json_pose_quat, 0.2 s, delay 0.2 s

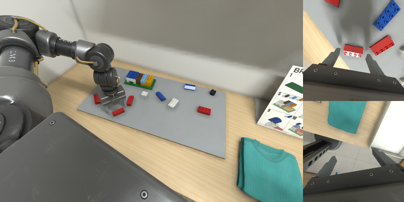R 313 -409 284, 0 0 -100, 61 -79 0, 110. L 360 405 55, 0 0 -100, 87 -49 0, 79. Base. Head 32 51. Camera 115 41 605, 53 33 -78, 53 -85 0
{"right": {"position": [0.313, -0.409, 0.284], "rotation": [0.000, 0.947, 0.322, -0.001], "gripper": 0.110}, "left": {"position": [0.360, 0.405, 0.055], "rotation": [0.001, -0.863, -0.506, -0.001], "gripper": 0.079}, "base": [0.000, 0.000, 0.000], "head": [0.558, 0.891]}

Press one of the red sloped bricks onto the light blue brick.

{"left": {"position": [0.358, 0.401, 0.049], "rotation": [0.001, -0.858, -0.514, -0.001]}}
